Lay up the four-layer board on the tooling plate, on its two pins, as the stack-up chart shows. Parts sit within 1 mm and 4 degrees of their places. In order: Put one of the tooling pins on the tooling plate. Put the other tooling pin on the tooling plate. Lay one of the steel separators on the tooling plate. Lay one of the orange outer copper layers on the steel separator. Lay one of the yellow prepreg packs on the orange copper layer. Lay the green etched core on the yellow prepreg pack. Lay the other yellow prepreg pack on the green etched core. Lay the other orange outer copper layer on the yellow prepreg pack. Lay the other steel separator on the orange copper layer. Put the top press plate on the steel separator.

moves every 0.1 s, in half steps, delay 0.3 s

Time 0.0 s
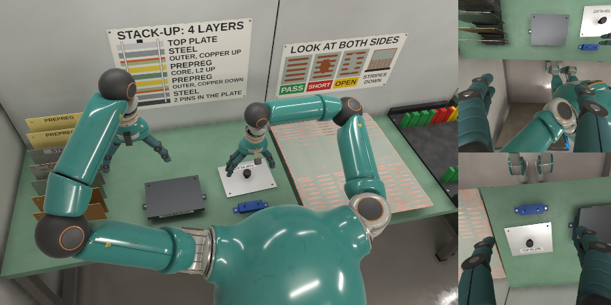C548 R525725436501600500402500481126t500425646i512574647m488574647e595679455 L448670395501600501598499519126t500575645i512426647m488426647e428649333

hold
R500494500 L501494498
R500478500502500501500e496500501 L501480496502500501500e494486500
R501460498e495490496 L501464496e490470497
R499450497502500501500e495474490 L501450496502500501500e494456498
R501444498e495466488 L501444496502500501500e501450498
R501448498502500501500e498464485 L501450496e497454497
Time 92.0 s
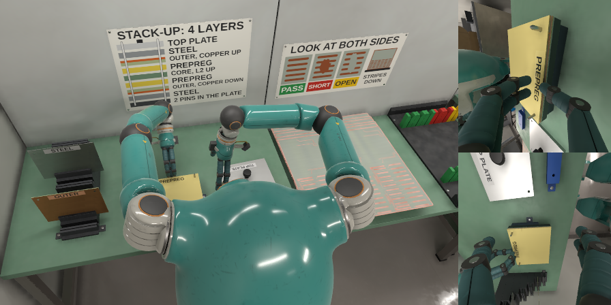C548 R498731438483598497521500402126t500425646i512574647m488574647e581684451 L455758455517564425486577563013t500517646i512486646m488487646e438689431

L472428475525500506500
L454430452523500505500
L439432439523500505500
L432428430525502506500
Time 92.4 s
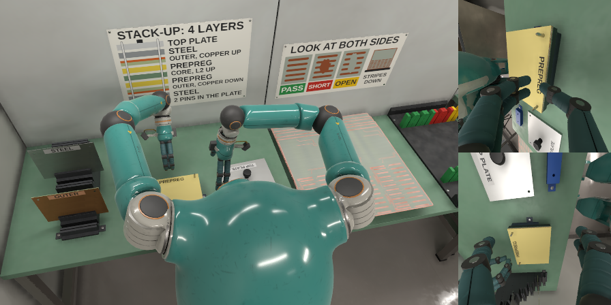C548 R498731438483598497521500402126t500425646i512574647m488574647e581684451 L453748456514577438483564575013t500516645i512486646m488486647e428675428

L427430425529502507500
L423436419536500507500
L417446417539500508500
L413456416543500509500
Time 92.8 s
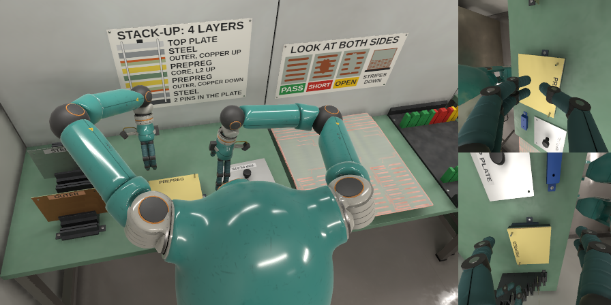C548 R498731438483598496521500402126t500425646i512574647m488574647e581684451 L439733443510588454481547586013t500516645i512486646m488486647e407654411

L409470423543502509500
L405486435541500509500
L399498447537500509500
L396506457533500508500e505548359
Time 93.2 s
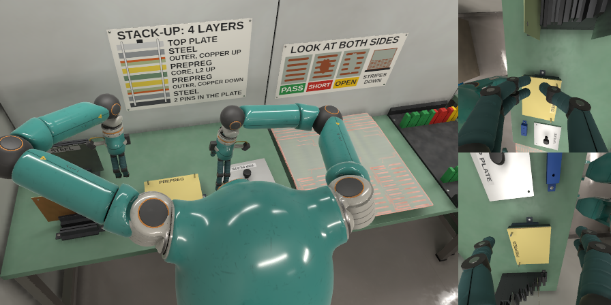C548 R498731438483598496521500402126t500425646i512574647m488574647e581684451 L420722426504599485479515597013t500516645i512486646m488486647e388646375

L397512461533500508500e517550371
L399514462533500508500e527548381
L410512465529500507500e531540403
L434508475522500505500
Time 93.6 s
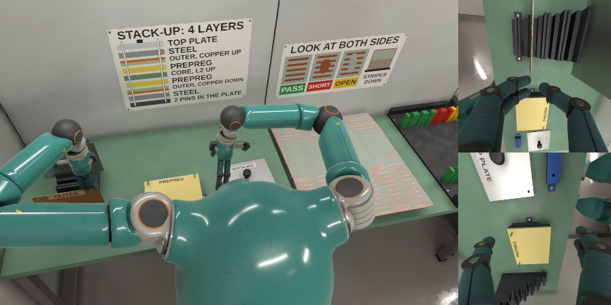C548 R498731438483598496521500402126t500425646i512574647m488574647e581685451 L398722416497599514479486597013t500516645i512486646m488486647e385654339

L461506485511500504500
L485502495
hold
hold
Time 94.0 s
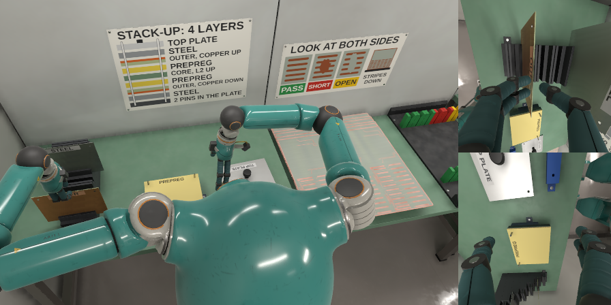C548 R498731438483598496521500402126t500425646i512574647m488574647e581684451 L380724410493594533480467592013t500516645i512486646m488486647e390663318

hold
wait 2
L501514503
L501530504
L501536504
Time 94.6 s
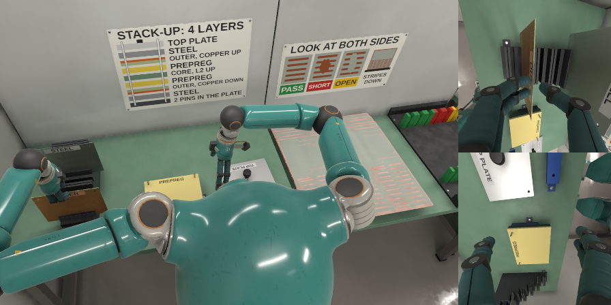C548 R498731438483598497521500402126t500425646i512574647m488574647e581684451 L379724410493594533480466592013t500516645i512486646m488486647e391664316

L499532502
L500518500
L500506500
hold
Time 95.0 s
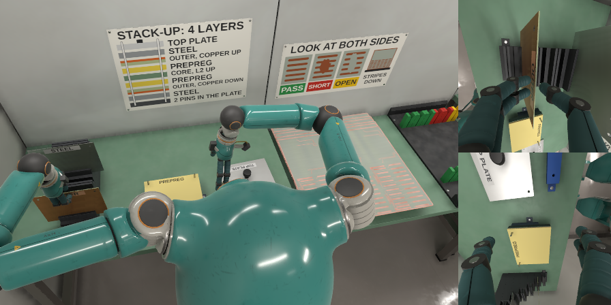C548 R498731438483598496521500402126t500425646i512574647m488574647e581684451 L380730411493594533480466592013t500516645i512486646m488486647e391663318

hold
Lt500496500i500503500m500504500
Lt500495500i500504500m500505500
Lt500495500m500505500
Lt500495500i500504500m500505500
Lt500495500i500504500m500505500
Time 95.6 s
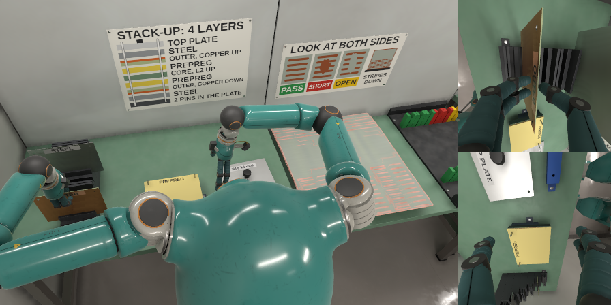C548 R498731438483598497521500402126t500425646i512574647m488574647e581684451 L379732411493594533480466592012t500515645i512486646m488486647e390662318

Lt500495500i500504500m500505500
Lt500500499i500504501m500500499
Lt500497498i500501499m500503498
Lt500492496i500504498m500507497
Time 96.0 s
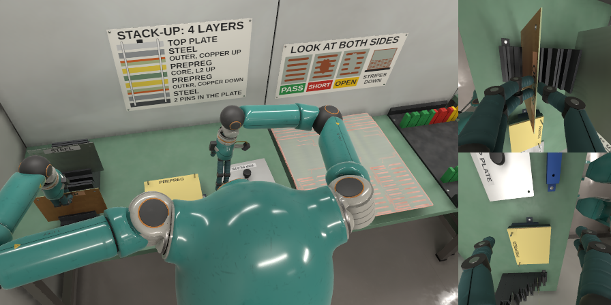C548 R498731438483598497521500402126t500425646i512574647m488574647e581684451 L379732411493594533480466592001t500509646i512491646m488492647e390662318

Lt500486494i500507496m500510496
Lt500486494i500509496m500510496
Lm500510496
L500498500498500499500
L499486502487500496500
L498474506471500493500
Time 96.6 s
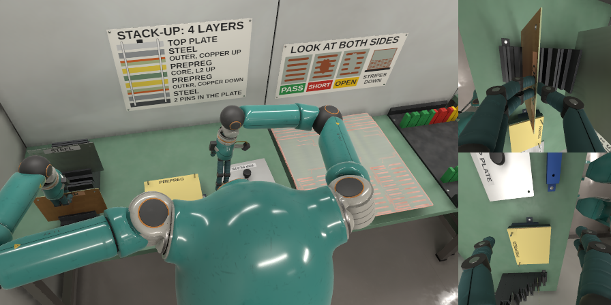C548 R498731438483598497521500402126t500425646i512574647m488574647e581684451 L379732411493594533480466592000t500508645i512493646m488493646e390662318

L498466508457498491500
L501462509449498490500
L521454513455500490500
L547452517466500494500
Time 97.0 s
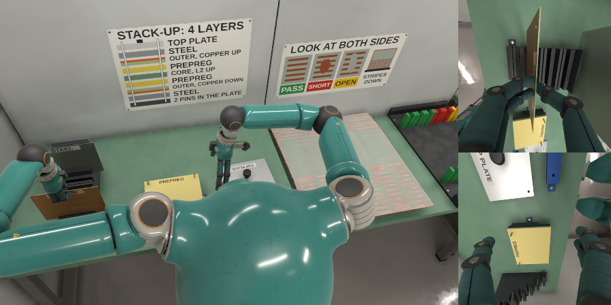C548 R498731438483598497521500402126t500425646i512574647m488574647e581684451 L379728411496598519479481596000t500507645i512493646m488493647e388660324

L581470521482500497500
L607490527492500500500
L618500531494500498500
L620500531496500499500
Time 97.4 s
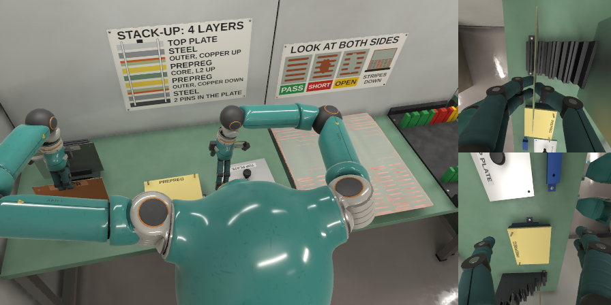C548 R498731438483598497521500402126t500425646i512574647m488574647e581684451 L387719413502599489479511597000t500507645i512493646m488493647e384653344

L620500531496500499500
L620500531494500498500e520474588
L618502537485500495500e532468613
L614504544473500492500e551474638
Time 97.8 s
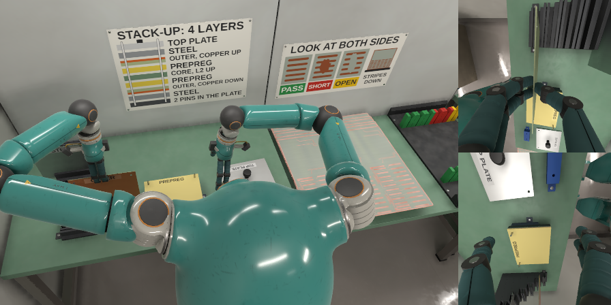C548 R498731438483598497521500402126t500425646i512574647m488574647e581684451 L413719420503599485479515597000t500506645i512493646m488493647e385649357

L607514553456500488500
L600520556443500486500t500490495i500510495m500511495
L584536554437500487500
L567548546437500487500
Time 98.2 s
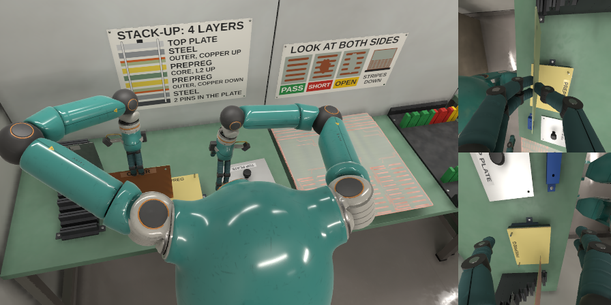C548 R498731438483598497521500402126t500425646i512574647m488574647e581685451 L439720428506595469480532593000t500506645i512492646m488493647e392643383

L546552533447500488500
L529544522461498490500
L513524511479498493500
L504508501494500498500
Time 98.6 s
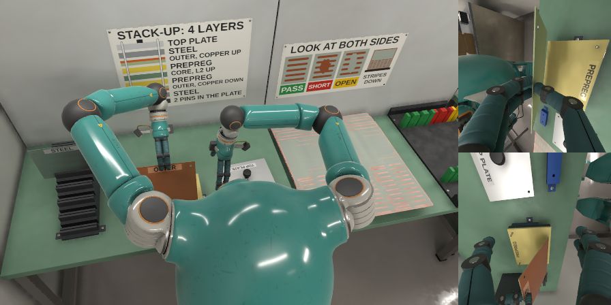C548 R498731438483598497521500402126t500425646i512574647m488574647e581684451 L456728438515569430485572568000t500506645i512493646m488493647e412654416

L500500500
hold
hold
hold
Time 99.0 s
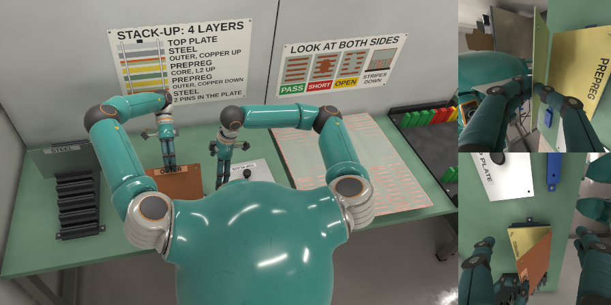C548 R498731438483598497521500402126t500425646i512574647m488574647e581684451 L459732439517559421488581557000t500506645i512493646m488493647e420665424

hold
L495514503501498496500
L492530506500496494500
L492540518499498496500
L492542533
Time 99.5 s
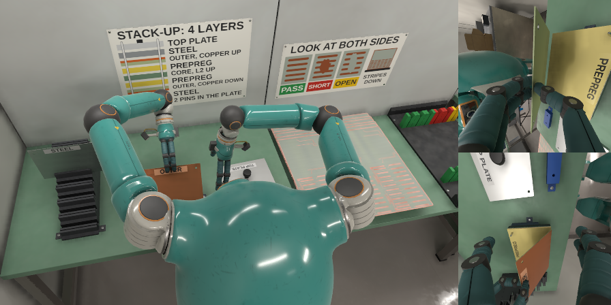C548 R498731438483598496521500402126t500425646i512574647m488574647e581684451 L458732439517559421487581558000t500506645i512493646m488493647e420665424

L493544536
L494546532
L494548527
L495550523
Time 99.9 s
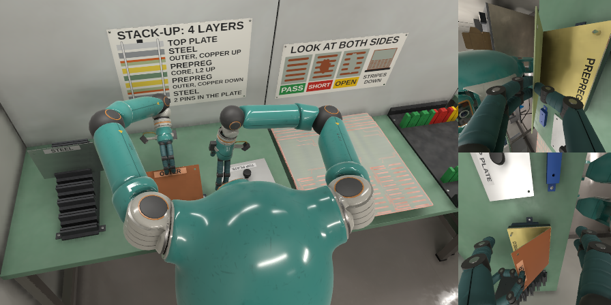C548 R498731438483598497521500402126t500425646i512574647m488574647e581684451 L457740443520559422489581558000t500506645i512493646m488493647e423672426

L497546518
L498538514
L498520508
hold
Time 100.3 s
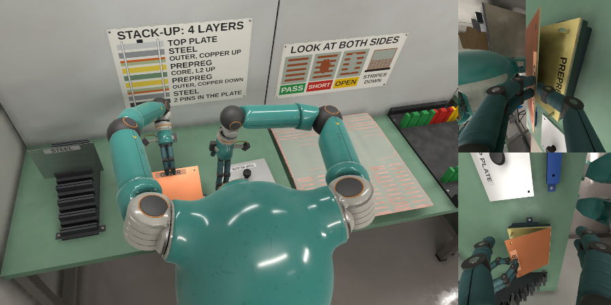C548 R498731438483598497521500402126t500425646i512574647m488574647e581684451 L455750450520558421489581557000t500508645i512493646m488494646e432684429

L500500500
hold
hold
hold
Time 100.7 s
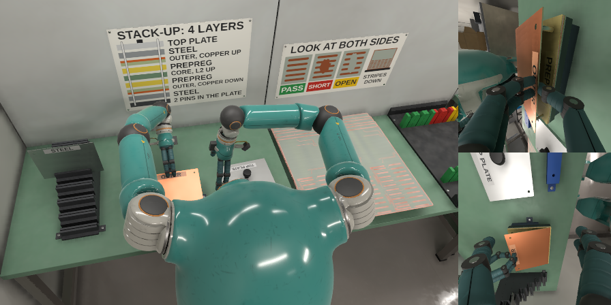C548 R498731438483598497521500402126t500425646i512574647m488574647e581684451 L455755451520558421489581558000t500509646i512494645m488494646e436689430

hold
L499504502
L497510501t500487494i500508496m500509496
L500514500
L500514500
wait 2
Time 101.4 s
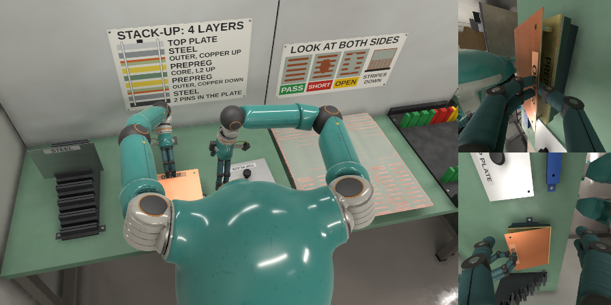C548 R498731438483598496521500402126t500425646i512574647m488574647e581684451 L455756452520559421489581558000t500509646i512494645m488494646e437690430

L499500502502498501500
hold
hold
hold
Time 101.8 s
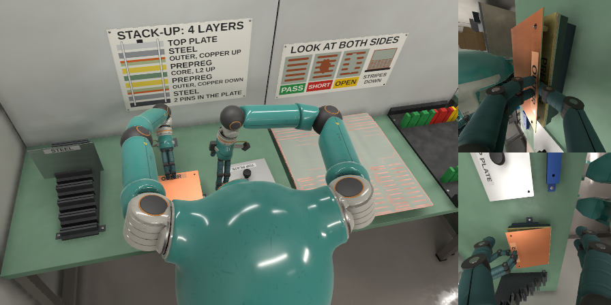C548 R498731438483598496521500402126t500425646i512574647m488574647e581684451 L455758451520558421489581557000t500509646i512493645m488494646e438692430

Lt500493497i500504498m500505498
L500498500t500500499i500501500m500501500
L499496502t500502500i500499500m500499500
Lt500502500i500497500m500497500
L501496504502500501500t500503500i500495500m500495500
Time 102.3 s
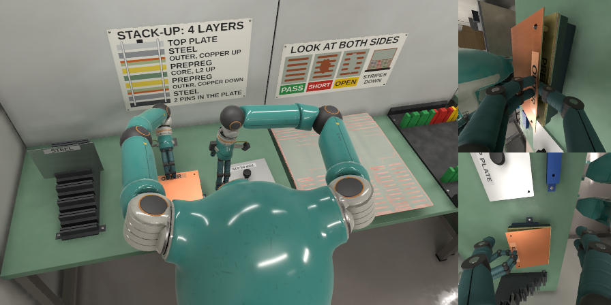C548 R498731438483598496521500402126t500425646i512574647m488574647e581684451 L455758452521559422489581558000t500509646i512493645m488493646e438691430

L500496508506500502500t500505499i500493500m500493500
L496498511508500500500i500496501
L495500515510502501500t500503499i500497501
L496496520516500503500
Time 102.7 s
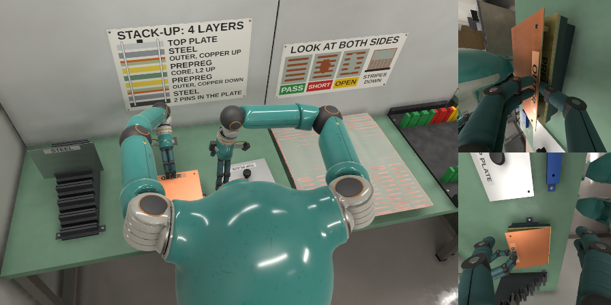C548 R498731438483598496521500402126t500425646i512574647m488574647e581684451 L455757452521560423488580559007t500514646i512490645m488490646e437691430

L496482520520500504500t500500499
L491454510523500505500t500499500e447416488
L485426500527500508500
L463406491529500509500
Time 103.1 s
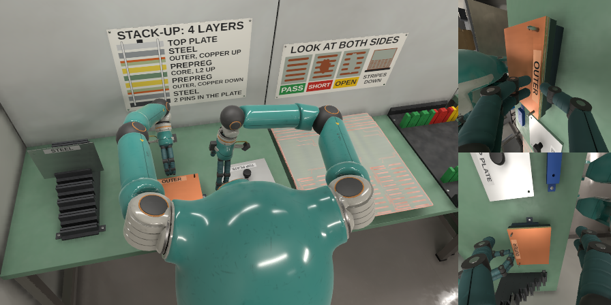C548 R498731438483598496521500402126t500425646i512574647m488574647e581685451 L454757456519568429487574566014t500517645i512486646m488486646e436687430

L442400486531500510500t500499500
L428396484532500510500
L424398482532502510500
L420400481536502511500
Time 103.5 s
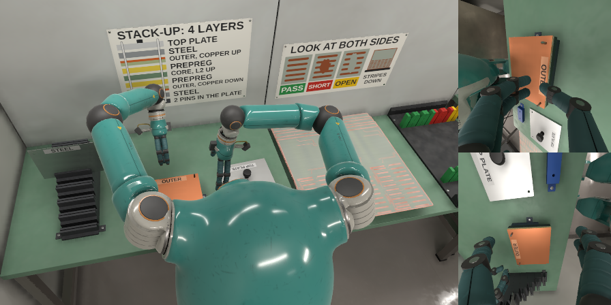C548 R498731438483598496521500402126t500425646i512574647m488574647e581684451 L448740456514582444483557580014t500516645i512486646m488486646e422666425

L416404482543500511500
L410412478547500511500
L405420476551500512500
L398440476547500511500
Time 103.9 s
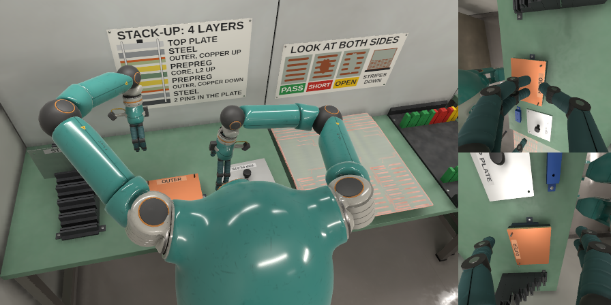C548 R498731438483598496521500402126t500425646i512574647m488574647e581685451 L431718453507595470480531593013t500516645i512486646m488486646e405646406

L393464473541500509500
L389486472533500508500
L389502472525500506500
L389512472522500505500
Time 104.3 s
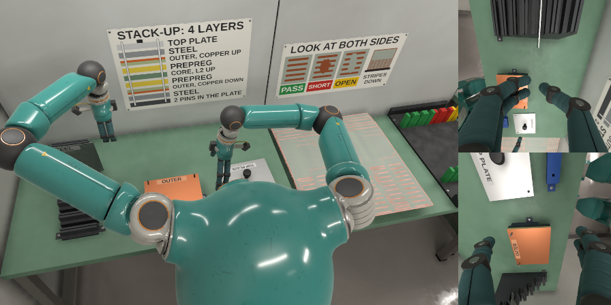C548 R498731438482598496521500402126t500425646i512574647m488574647e581684451 L409703449499600506479494598013t500516645i512486646m488486646e391641377

L392514470522500505500
L412512474517500505500
L438508483511500504500
L467504492508500502500
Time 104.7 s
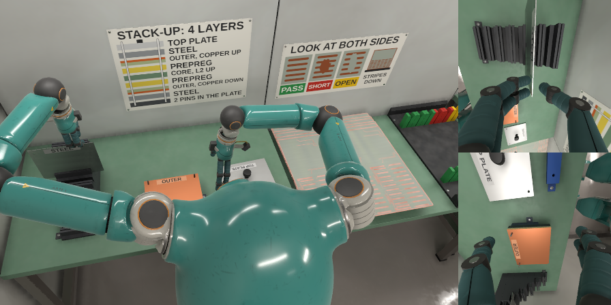C548 R498731438483598496521500402126t500425646i512574647m488574647e581685451 L384703444495596526479474594013t500516645i512486646m488486646e385648356

hold
hold
hold
hold
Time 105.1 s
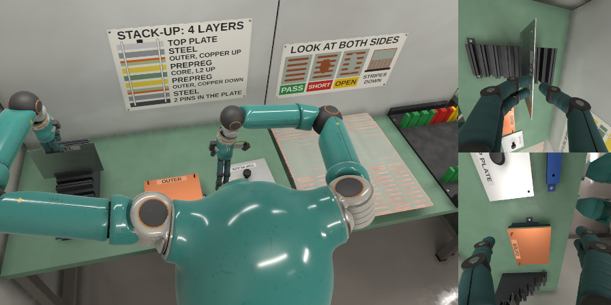C548 R498731438483598496521500402126t500425646i512574647m488574647e581685451 L373705440493594534480465592013t500516645i512486646m488486646e384651346

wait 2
L499516504
L500532506
L500538506
L499534502
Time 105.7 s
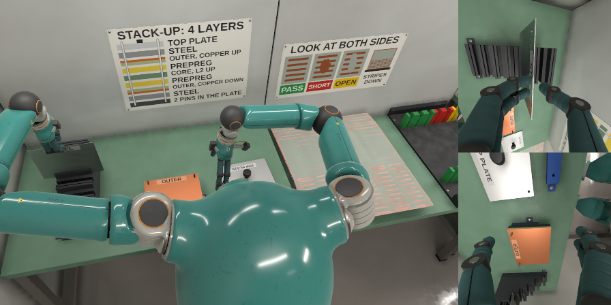C548 R498731438483598497521500402126t500425646i512574647m488574647e581684451 L373705440493594534480465592013t500516645i512486646m488486646e384651346

L498520499
hold
L500500500
hold
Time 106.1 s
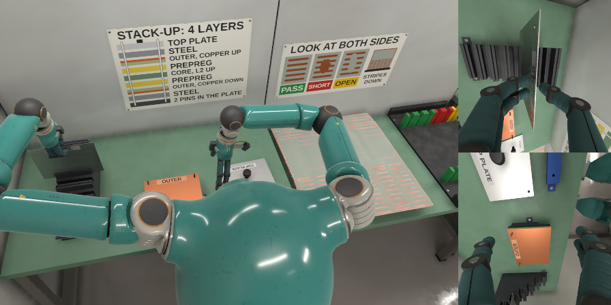C548 R498731438483598496521500402126t500425646i512574647m488574647e581684451 L373712441493594534480466592013t500516645i512486646m488486646e384651348

Lt500496500i500503500m500504500
Li500504500
Lt500495500m500505500
Lt500495500i500504500m500505500
Lt500496500i500504500m500505500
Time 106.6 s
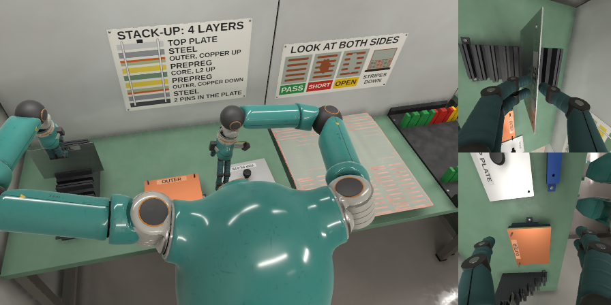C548 R498731438483598497521500402126t500425646i512574647m488574647e581684451 L373713441493594534480465592010t500514645i512487646m488487646e384651348

Lt500495500i500504500m500505500
Lt500501500i500504500m500500499
Lt500495498i500503499m500504498
Lt500485492i500510495m500511495
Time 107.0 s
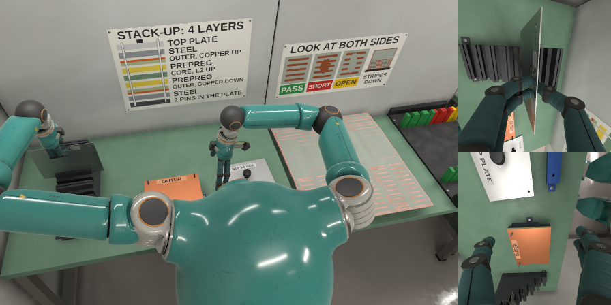C548 R498731438483598497521500402126t500425646i512574647m488574647e581684451 L373713441493594534480465592000t500509646i512492647m488492647e384651348

Lt500476486i500516491m500517492
Lt500475485i500518490m500519491
hold
L499496502498500499500
L499486502486500498500
L499474504473500494500
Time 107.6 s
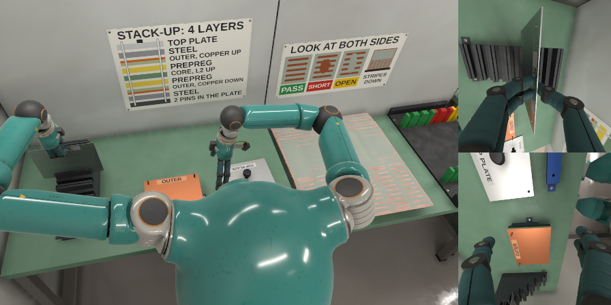C548 R498731438483598496521500402126t500425646i512574647m488574647e581685451 L373713441493594534480466592000t500507645i512494646m488494646e384652348

L500466508461500492500
L501464509455500490500
L510450509466500494500
L525444508482498497500
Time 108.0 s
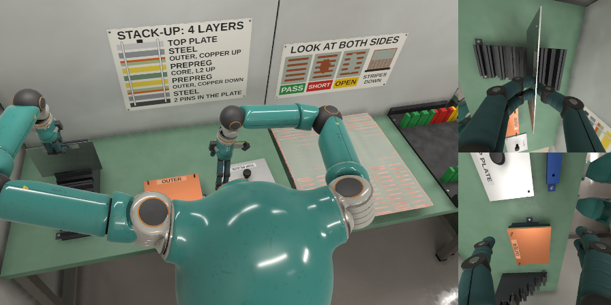C548 R498731438483598497521500402126t500425646i512574647m488574647e581684451 L372710441496598519479480596000t500507645i512494646m488494646e384650354

L561462513
L596486522
L612498529i500518491m500519490e509484526
L616498532e513482531
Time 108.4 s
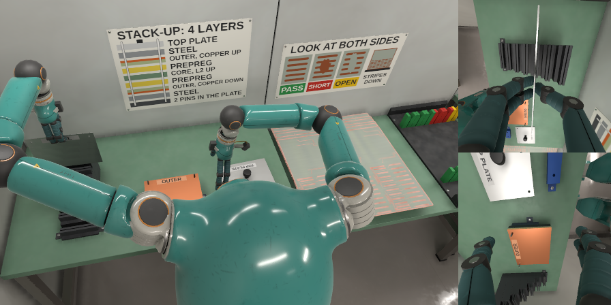C548 R498731438483598497521500402126t500425646i512574647m488574647e581684451 L376700443501600499478501598000t500506644i512494646m488494646e387646369

L614498530500500500500e517482539
L615500528e523482547
L614498525
L612502516496500499500
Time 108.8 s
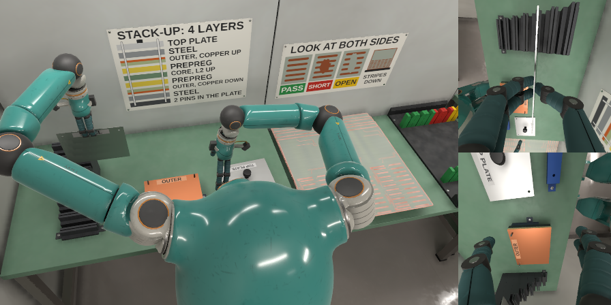C548 R498731438483598496521500402126t500425646i512574647m488574647e581684451 L401699449500600499478501598000t500506644i512493646m488494646e389643375

L602524488478500495500
L591538457463500491500
L582546440456500488500
L577550434453500489500t500479487i500519490m500520489
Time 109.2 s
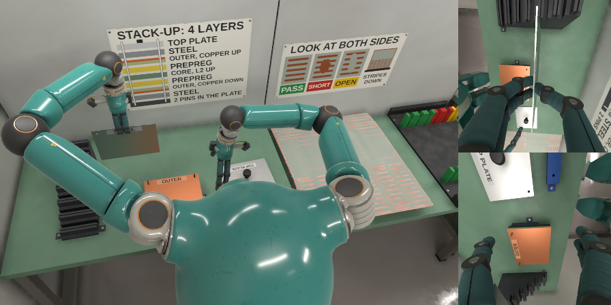C548 R498731438483598497521500402126t500425646i512574647m488574647e581684451 L426701453501600495478505597000t500506644i512493646m488494646e395640386

L576552438451500489500e530522558
L576556446447500488500e536532566
L563560472445500487500e546554580
L550564495443500486500e557574587
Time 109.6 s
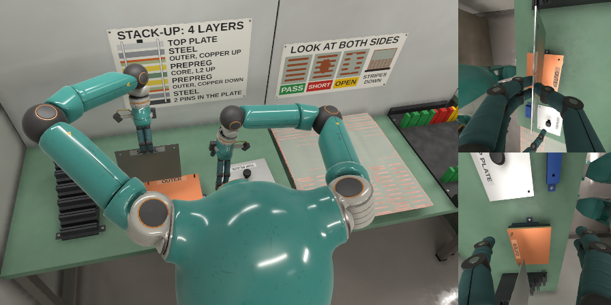C548 R498731438483598497521500402126t500425646i512574647m488574647e581684451 L444711439508592462480539590000t500506644i512493646m488494646e400642397

L535554509454500488500
L523540514465500491500
L510518509482500497500
L504506501
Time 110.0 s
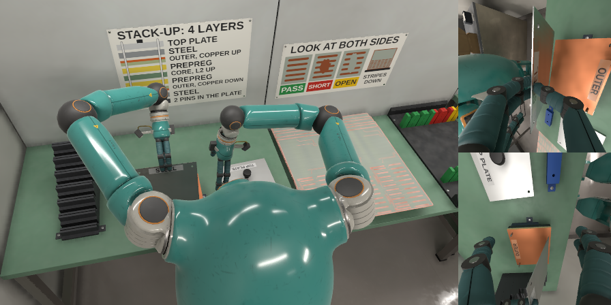C548 R498731438483598497521500402126t500425646i512574647m488574647e581684451 L457724433515568428485573567000t500506644i512493646m488493646e410654414

hold
Lt500480489i500520489
L499498502498500499500
hold
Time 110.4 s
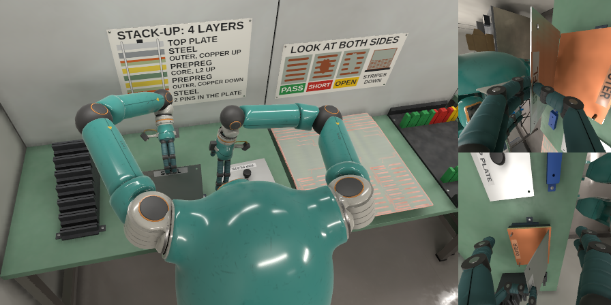C548 R498731438483598497521500402126t500425646i512574647m488574647e581684451 L460728434517559421488581558000t500505644i512493646m488493647e417662421

L500498500
hold
hold
hold
